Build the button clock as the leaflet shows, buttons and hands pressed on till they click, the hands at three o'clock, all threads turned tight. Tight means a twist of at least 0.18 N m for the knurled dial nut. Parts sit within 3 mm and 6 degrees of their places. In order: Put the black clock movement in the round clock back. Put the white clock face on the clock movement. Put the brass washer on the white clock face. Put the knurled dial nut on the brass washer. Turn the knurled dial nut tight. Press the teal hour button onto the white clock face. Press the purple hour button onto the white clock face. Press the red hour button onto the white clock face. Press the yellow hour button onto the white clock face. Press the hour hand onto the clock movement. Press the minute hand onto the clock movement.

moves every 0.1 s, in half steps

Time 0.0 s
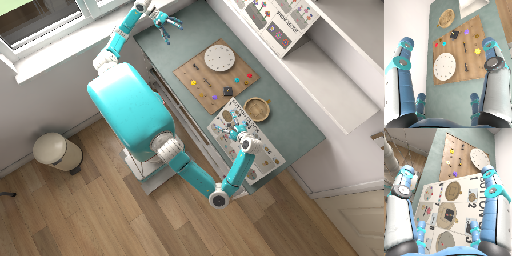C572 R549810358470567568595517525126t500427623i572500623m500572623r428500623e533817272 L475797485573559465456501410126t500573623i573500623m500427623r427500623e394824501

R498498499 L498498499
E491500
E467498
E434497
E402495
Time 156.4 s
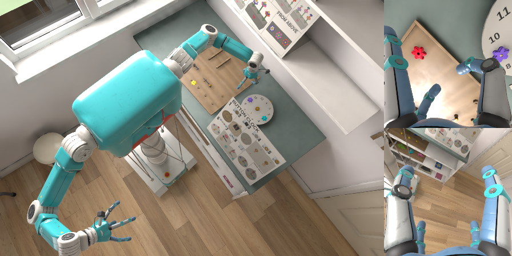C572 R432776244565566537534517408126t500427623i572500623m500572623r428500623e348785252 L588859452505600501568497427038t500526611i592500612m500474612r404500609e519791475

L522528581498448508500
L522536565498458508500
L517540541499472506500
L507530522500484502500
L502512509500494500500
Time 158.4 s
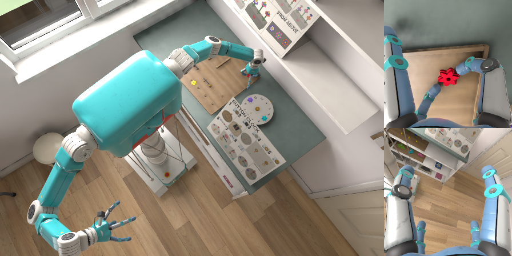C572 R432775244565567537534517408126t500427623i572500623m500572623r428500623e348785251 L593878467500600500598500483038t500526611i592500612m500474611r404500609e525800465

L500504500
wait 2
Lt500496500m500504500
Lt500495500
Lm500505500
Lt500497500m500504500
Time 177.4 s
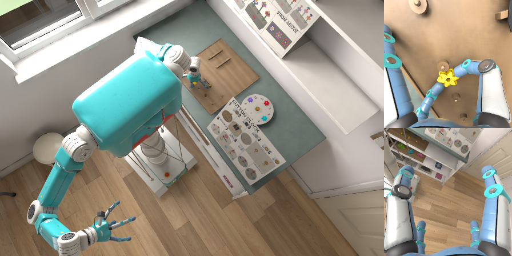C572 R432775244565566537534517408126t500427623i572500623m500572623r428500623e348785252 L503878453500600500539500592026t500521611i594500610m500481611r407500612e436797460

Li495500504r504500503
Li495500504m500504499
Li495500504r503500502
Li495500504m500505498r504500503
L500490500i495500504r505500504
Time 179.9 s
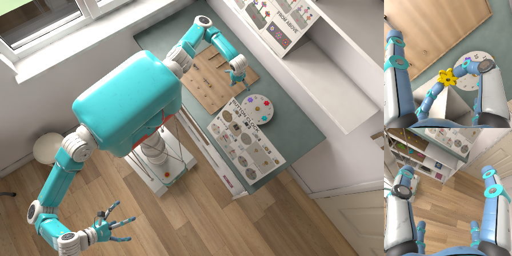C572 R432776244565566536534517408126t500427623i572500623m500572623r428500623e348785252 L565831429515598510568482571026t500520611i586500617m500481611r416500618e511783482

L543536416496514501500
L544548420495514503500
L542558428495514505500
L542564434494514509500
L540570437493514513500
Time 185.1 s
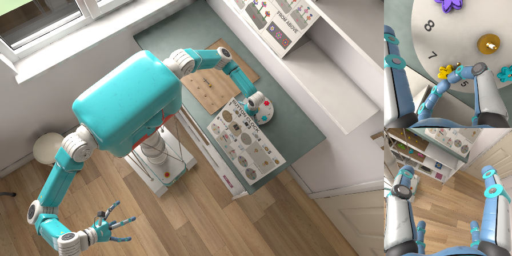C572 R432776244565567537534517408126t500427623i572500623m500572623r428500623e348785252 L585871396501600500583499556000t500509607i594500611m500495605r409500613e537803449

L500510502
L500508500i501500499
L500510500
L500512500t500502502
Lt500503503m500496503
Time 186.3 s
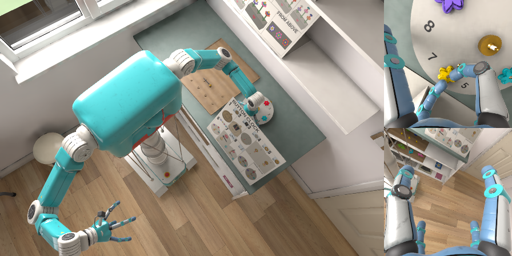C572 R433776244565567537534517408126t500427623i572500623m500572623r428500623e348785251 L585870397501600500582499557012t500513610i595500609m500488610r405500610e537803450

L496454509499500498500e495488519
L493446531495500486500
L490440557492498473500r499500499
L490438578491496461500t500501500r498500498
L492438586492496455500
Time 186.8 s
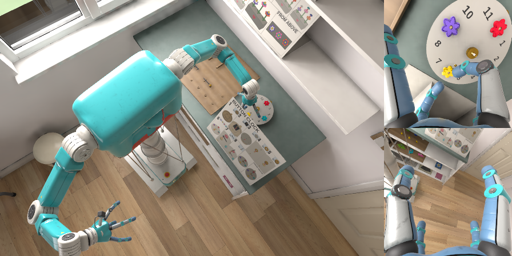C572 R433776244565567537534517408126t500427623i572500623m500572623r428500623e348785251 L584856408520598496580486558023t500518611i595500610m500481611r405500610e528795467

L495440589497498454500
L497442590500496455500
L497442592505494460500
L494444593512494468500
L492450595514494477500
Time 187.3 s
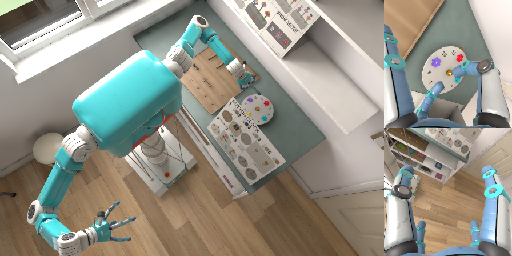C572 R432775244565567537534517408126t500427623i572500623m500572623r428500623e348785251 L583839433556583499567455560024t500519611i595500610m500481611r405500610e504784484

L489456596516492483500e425482523
L487460598517492490500e422504510
L482464601517492496500e422522498
L476472601518492500500e426530491
L472478600518492502500e432532484
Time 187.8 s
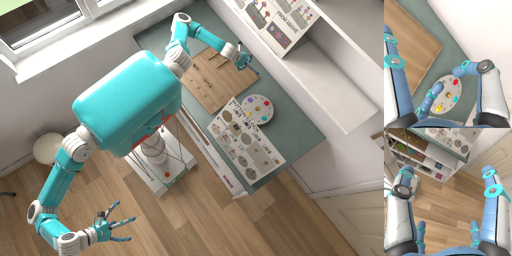C572 R432776244565567537534517408126t500427623i572500623m500572623r428500623e348785251 L579829460562577516559441555024t500519611i595500610m500481611r405500610e483785487

L466486599516492504500e435536478
L457496595515490506500e437540473
L439506582515490508500e433544463
L424514568514492511500e429546454
L412522549511494515500e429550444
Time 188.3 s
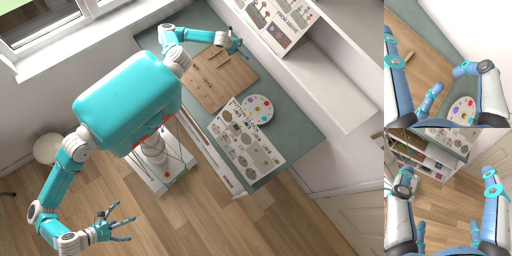C572 R432775244565567537534517408126t500427623i572500623m500572623r428500623e348785251 L564829485554578532559438552024t500519611i595500610m500481611r405500610e464795478

L407528529506494518500e431538444
L404534514501494521500e438526448
L403536503496494526500e446522450
L403538493491496531500e454514458
L406538488484498531500e462508462
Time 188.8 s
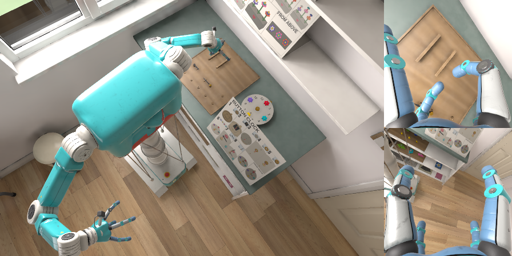C572 R432776244565567537534517408126t500427623i572500623m500572623r428500623e348785251 L536839488534588533569453555024t500519611i595500610m500481611r405500610e447803464

L406540488478498534500e467504467
L406542488473498535500e471496477
L408544490472498532500e475502474
L412548491469498528500e479502476
L431546496473500520500e483498486
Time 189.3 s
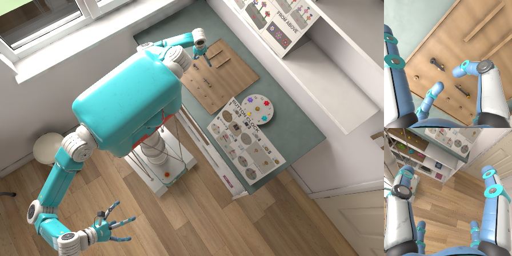C572 R432776244565566537534517408126t500427623i572500623m500572623r428500623e348785252 L510852484506599509577490564024t500519611i595500610m500481611r405500610e439803456

L451538501482500514500
L475522502490500506500
hold
L500498500
hold
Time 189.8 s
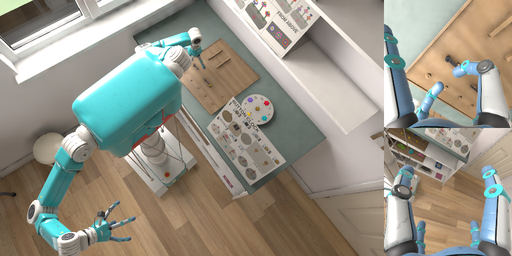C572 R432775244565566537534517408126t500427623i572500623m500572623r428500623e348785252 L503857484500600500577500564024t500519611i595500610m500481611r405500610e437803455

hold
L500500500
L500504500
L500518498
L500530498
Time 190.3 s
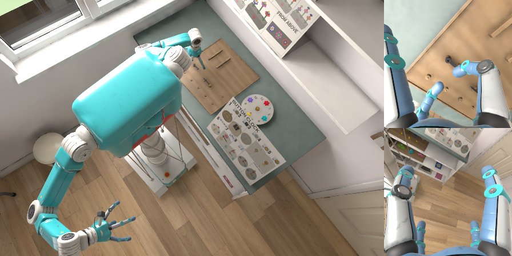C572 R432775244565566537534517408126t500427623i572500623m500572623r428500623e348785252 L503859484500600500577500564024t500519611i595500610m500481611r405500610e437803454

L500534498
L500534500501498502500
L500532498
L500534498500500500500
L500532500
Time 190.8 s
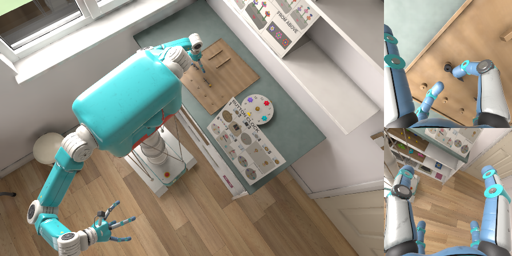C572 R432775244565567537534517408126t500427623i572500623m500572623r428500623e348785252 L503869484499600500577501564024t500519611i595500610m500481611r405500610e439806452

L500530500
L500524500
L500518500
L500512500
L500506500
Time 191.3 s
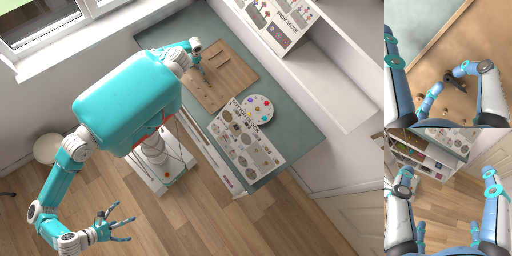C572 R432775244565566537534517408126t500427623i572500623m500572623r428500623e348785252 L503876484499600500577500564024t500519611i595500610m500481611r405500610e441808451

L500502500
hold
hold
hold
Lt500495500i501500499m500505500
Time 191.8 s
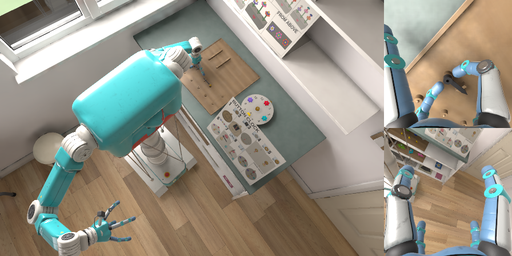C572 R432775244565566537534517408126t500427623i572500623m500572623r428500623e348785252 L503876484499600500577500564024t500519611i595500610m500481611r405500610e441808451

hold
Lt500495500m500505500
Lt500495500m500505500
Lt500496500m500505500
Lt500495500m500505500
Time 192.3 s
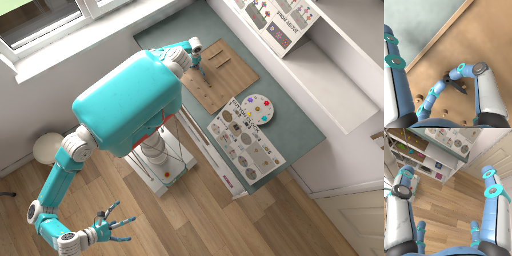C572 R432775244565566537534517408126t500427623i572500623m500572623r428500623e348785252 L503876484499600500577500564012t500512612i595500610m500487612r405500610e441808451

Lt500499499m500503498r499500499
Lt500498497i499500501m500505496r501500501
Li497500502r503500502
Lt500496497i497500503m500506496r503500503
Li497500502m500506497r503500502
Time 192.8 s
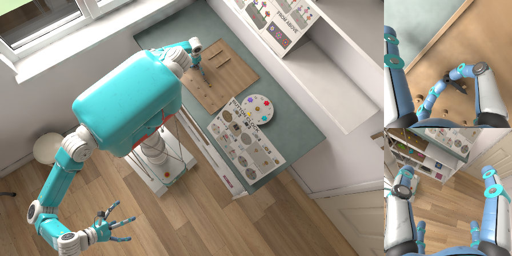C572 R432775244565566537534517408126t500427623i572500623m500572623r428500623e348785252 L503876484499600500577500564011t500512611i592500612m500488612r408500612e441808451

Lt500496498i496500503r504500503
hold
L500492500i495500503r504500503
L500480500
L502462500
L505442497i499500501m500505497e492490506
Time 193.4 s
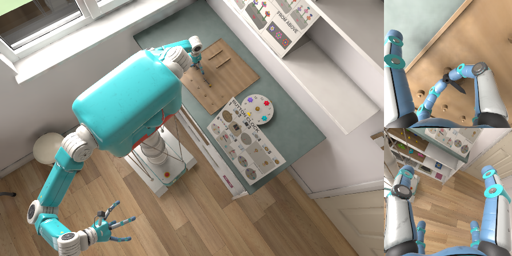C572 R432775244565566537534517408126t500427623i572500623m500572623r428500623e348785252 L503872484499600500577500564010t500512611i586500616m500489612r413500616e440807452

L524434493508500502500
L556436491520502503500
L585446489529504501500
L601460491535502498500
L607470493536502496500e582522536
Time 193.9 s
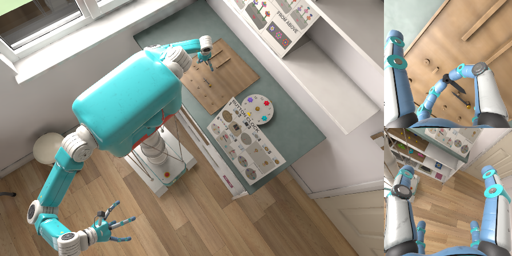C572 R432775244565566537534517408126t500427623i572500623m500572623r428500623e348785252 L520857482499598521578487562010t500512611i585500617m500489612r414500616e450809458

L607474493531504491500e584500553
L604478486526504488500t500497499i501500499r499500499e582480563
L602482477518504486500e587470560
L599484464508506485500e591470550
L595486449501506486500t500497498r501500500e593470541
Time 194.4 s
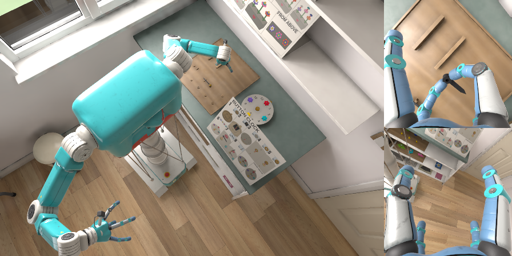C572 R432775244565566536534517408126t500427623i572500623m500572623r428500623e348785252 L550851477511591541577466554010t500512612i586500616m500489612r413500616e474805474

L585488436497506487500e593470531
L577490426495506486500e592470520
L569494418495506488500e592472512
L562498412493506488500e587482498
L557502409490506489500e583490487
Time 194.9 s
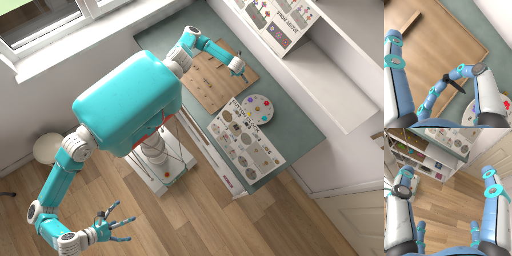C572 R432775244565566536534517408126t500427623i572500623m500572623r428500623e348785251 L571850456524590536576459551010t500511612i586500616m500489612r414500616e499798478

L555504408490506491500e574506473
L555506408487506495500
L555510408484504498500
L553514408480504506500
L553518408475504517500
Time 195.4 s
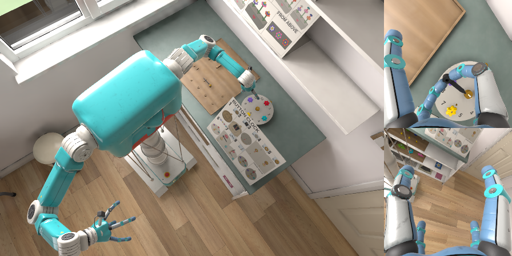C572 R432776244565566537534517408126t500427623i572500623m500572623r428500623e348785252 L587853430528593523577464553010t500511612i586500616m500489612r414500616e518803466

L552524410473504526500
L552530412474504531500
L543534422477504529500
L532538444485502521500
L520530470493502513500
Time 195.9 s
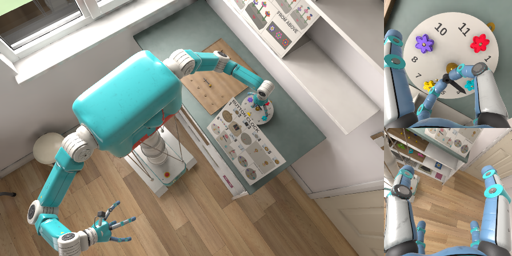C572 R433776244565567537534517408126t500427623i572500623m500572623r428500623e348785252 L599863408503600502583496555010t500511612i586500616m500489612r414500616e536807445

L507514489
L500502500498500500500
hold
hold
L502502499500496500500
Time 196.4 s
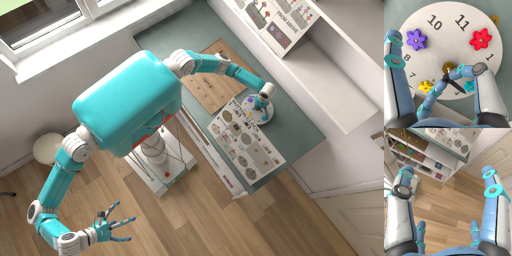C572 R432776244565567537534517408126t500427623i572500623m500572623r428500623e348785252 L600865406501600500584499555010t500511612i586500616m500489612r414500616e537808443

L507508498500494500500
L504510499500496500500
L500508500500498500500
L500504502
hold
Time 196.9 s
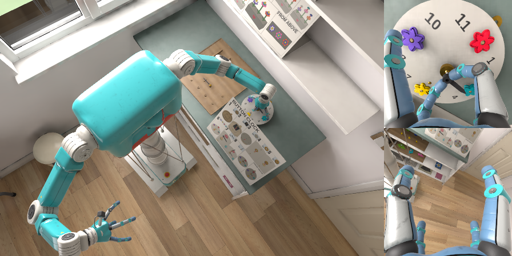C572 R432776244565567537534517408126t500427623i572500623m500572623r428500623e348785252 L601868406501600500582499558010t500511612i586500616m500489612r414500616e538808442

L500498500
hold
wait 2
L499498498500500502500i501500500m500504498r498500499
L499502498i502500499
L500506500m500503498r497500499
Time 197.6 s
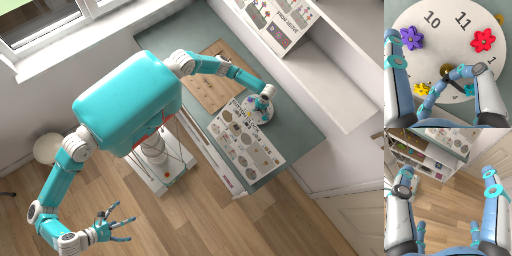C572 R432776244565567537534517408126t500427623i572500623m500572623r428500623e348785252 L601868406500600500582500558010t500511612i588500615m500488612r413500615e538808441

L500506502i502500498r498500499
L500506502t500498499i502500499m500503498
Lt500499500i501500500m500501500r499500499
Lt500501500i499500501m500499500r499500499
Lt500502500m500498500r498500498
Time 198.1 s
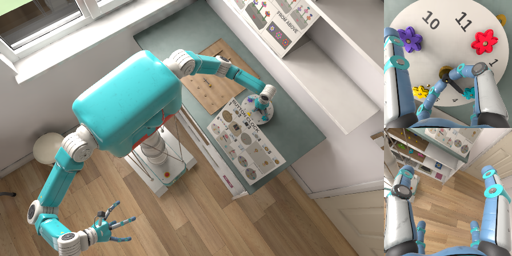C572 R432776244565567537534517408126t500427623i572500623m500572623r428500623e348785252 L601870406500600500582500557011t500512612i588500615m500487612r413500616e538809441

Lt500504500i499500500m500497500
Lt500505500i502500499m500495500r498500498
Li507500495m500496500r495500496
Lt500502499m500497499
Li504500497m500499499r493500495
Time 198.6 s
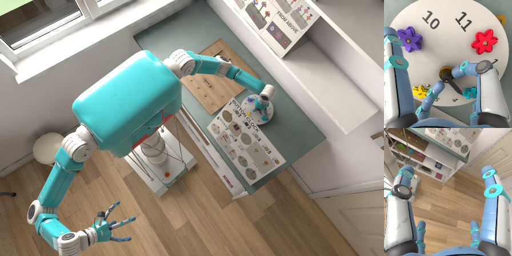C572 R432776244565567537534517408126t500427623i572500623m500572623r428500623e348785252 L601870406500600500582500558021t500517612i591500613m500483612r414500617e538809441

Li503500497r490500492
Li503500497r490500492
L500490500i503500497r493500494
L498484500r497500497
L497482503r498500498
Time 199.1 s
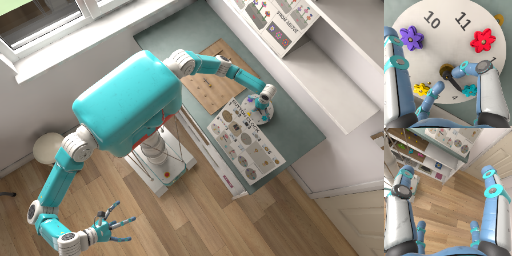C572 R432776244565567537534517408126t500427623i572500623m500572623r428500623e348785252 L601868406500600500582500558021t500517611i591500613m500483611r405500610e538808441

L497486503
L498492501
L500496502
Le497506495
hold
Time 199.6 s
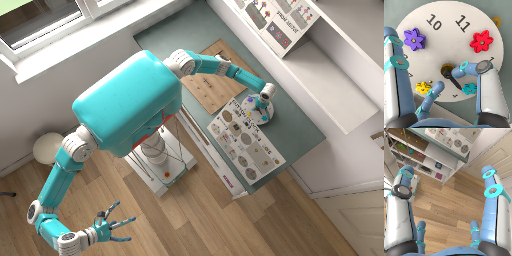C572 R432776244565567537534517408126t500427623i572500623m500572623r428500623e348785252 L600867406500600500582500558021t500517611i591500613m500483611r404500609e537808442

hold
hold
hold
L505498487500504498500
L513498472502508499500
L516500469
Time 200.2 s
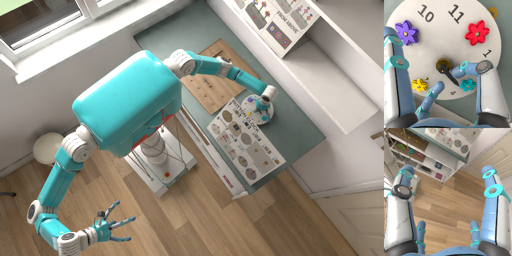C572 R432775244565566537534517408126t500427623i572500623m500572623r428500623e348785251 L602867402501600501584499555021t500517611i591500613m500483611r404500609e539808439

L513504470
L506510483
L503512497
L505508505
L510502509
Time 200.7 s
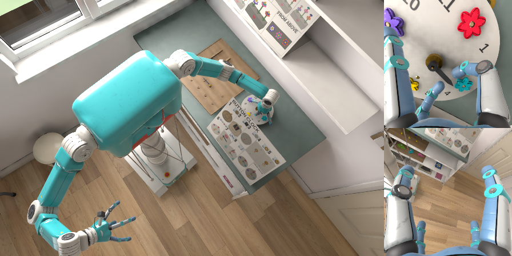C572 R432776244565567537534517408126t500427623i572500623m500572623r428500623e348785252 L605869400501600501584499555021t500517611i591500613m500483611r404500609e541808434

L511498507
L507498506
hold
L500496500
L497492497
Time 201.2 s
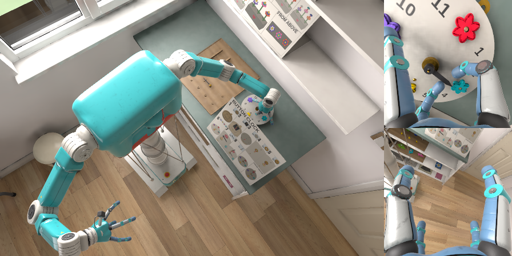C572 R432776244565567537534517408126t500427623i572500623m500572623r428500623e348785252 L606869401501600501584499555021t500517611i591500613m500483611r404500609e542808434

L492486498
L483484510
L478486522
L477490529
L481494528
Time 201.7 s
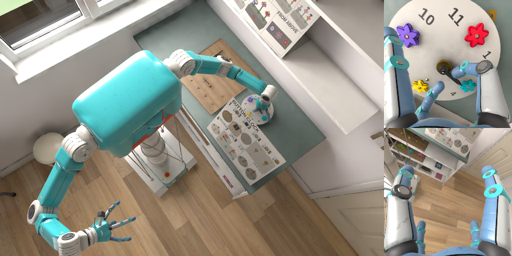C572 R432776244565567537534517408126t500427623i572500623m500572623r428500623e348785251 L601866405501600502584498555021t500517611i591500613m500483611r404500609e539808440

L488498518
hold
hold
hold
Lt500496500i505500495m500504500
Lt500495500m500505500
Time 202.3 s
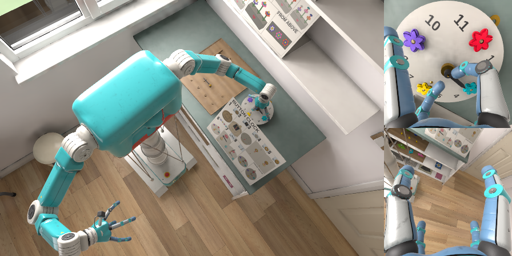C572 R432776244565567537534517408126t500427623i572500623m500572623r428500623e348785251 L600867406501600501584499555018t500515611i591500613m500484611r404500609e538808442

Lm500505500
hold
Lt500496497i503500497m500508495r502500501
Lt500498500i504500496m500502500r499500500
Lt500496498i503500497m500507496r501500501
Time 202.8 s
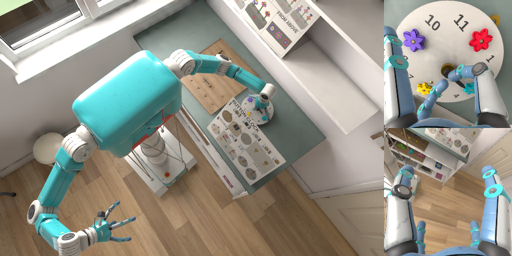C572 R432776244565567537534517408126t500427623i572500623m500572623r428500623e348785252 L600867406501600501584499555006t500510610i592500612m500491609r405500609e538808442

Lt500500502i504500496m500498502r499500499
L500498500500508500500
L500498500498542500500
L500498502498572500500e505488512
L500504502500554500500
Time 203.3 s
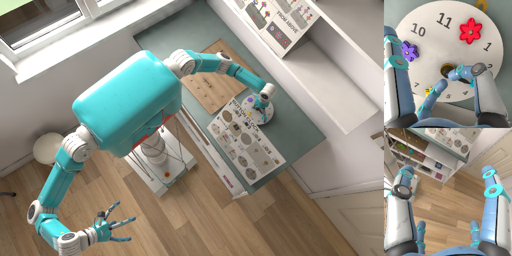C572 R432776244565567537534517408126t500427623i572500623m500572623r428500623e348785252 L600867406501600500597499523007t500510611i592500612m500490611r404500608e539806444

L500512502500520500500
L500514500
L500512500
L498514500m500500501
L498518500
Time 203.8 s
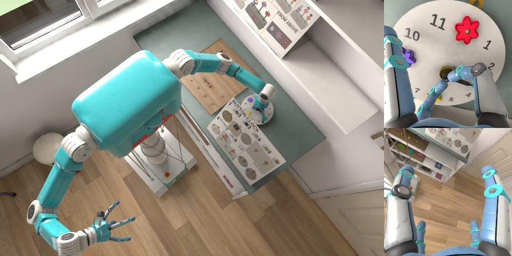C572 R432776244565566537534517408126t500427623i572500623m500572623r428500623e348785252 L601869406501600500598499519006t500509609i592500612m500490609r404500608e539806443

L498522500t500500501m500501500
L498524500t500498499i502500498m500505498r501500501
Lt500495497i499500500m500510495r503500503
Lt500492496i497500502m500514492r505500504
Lt500491495i497500502m500515490r505500504
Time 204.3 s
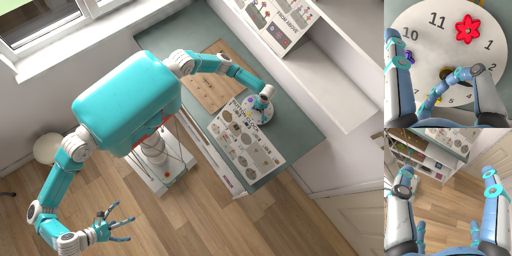C572 R432776244565566537534517408126t500427623i572500623m500572623r428500623e348785252 L601870406501600500598499519000t500506606i587500616m500493606r407500611e539807442

Lt500493497i498500502m500513492r505500504
L498514501t500495498m500510495
L498506501t500499499i502500499m500504498r499500500
L498496501t500501500m500499500r497500498
L500492502t500502500m500498500
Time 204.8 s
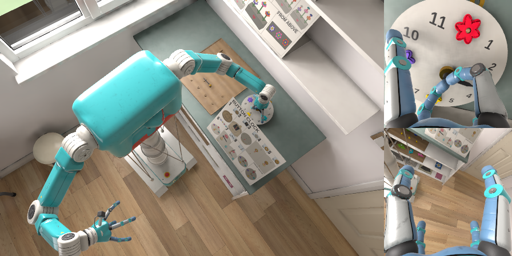C572 R433776244565567537534517408126t500427623i572500623m500572623r428500623e348785251 L601869406501600500598499519000t500506606i586500617m500493606r408500612e539806443

L500490502t500504500m500496500
L498486501i501500499r501500500
L498482501t500506502i506500496m500495502r497500497
L497472503t500507504i505500496m500493504r498500498
L492464508497498497500t500507504i510500492r496500497
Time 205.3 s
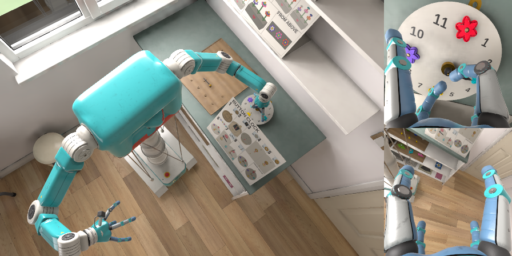C572 R433776244565567537534517408126t500427623i572500623m500572623r428500623e348785251 L600864407501600500598499520014t500514609i588500616m500486608r410500614e539805445

L482458523486494482500t500505503i508500494m500495503
L477456538473492465500m500497502e418508585
L473456545469492458500i505500496r497500497e395512586
L473458545469492456500r497500497e386512574
L475458545472492454500r497500497
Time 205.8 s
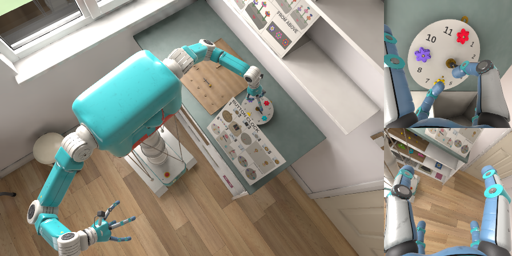C572 R432775244565567537534517408126t500427623i572500623m500572623r428500623e348785251 L594853416535591478591472530022t500518611i596500609m500483611r408500612e517806464

L474456549474492455500r498500498
L466450558476490453500i501500499r496500496
L458446566482486457500
L447448574491484467500
L441456574499482479500
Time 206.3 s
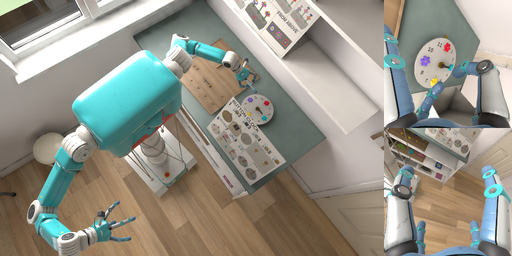C572 R432775244565567537534517408126t500427623i572500623m500572623r428500623e348785251 L583839434568567472571447545022t500518611i595500610m500483611r408500612e482806473

L431468572503480488500
L420482567506480493500
L412500557507480498500
L407516544507480504500e393514433
L407532527506480516500e407536406
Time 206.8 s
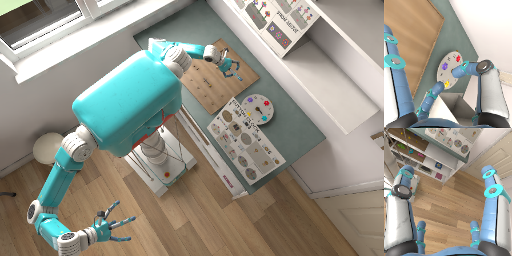C572 R432775244565567537534517408126t500427623i572500623m500572623r428500623e348785251 L560838450573567490561442555022t500518611i595500610m500483611r408500612e452804466

L409544509506484528500e436530417
L423548496505488540500
L434544492505490548500
L445540491504492552500
L453540491502492554500
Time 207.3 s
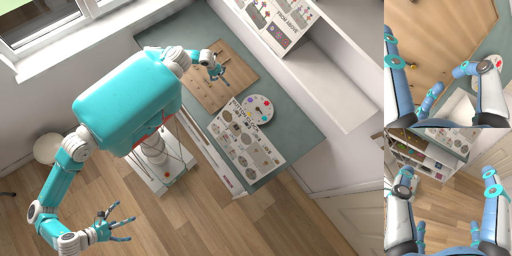C572 R432775244565566537534517408126t500427623i572500623m500572623r428500623e348785252 L540851448540591499573468560022t500518611i595500610m500482611r408500612e446808457

L457540492501494556500
L459540492500494553500e558504534
L462542497500494545500e547502528
L469542499500494535500
L482526500499496520500
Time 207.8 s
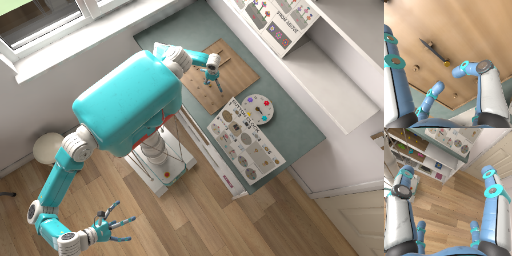C572 R432776244565566537534517408126t500427623i572500623m500572623r428500623e348785251 L529863447500600501576499565022t500518611i595500610m500482611r408500612e458810463

hold
hold
hold
L502510499
L503522497
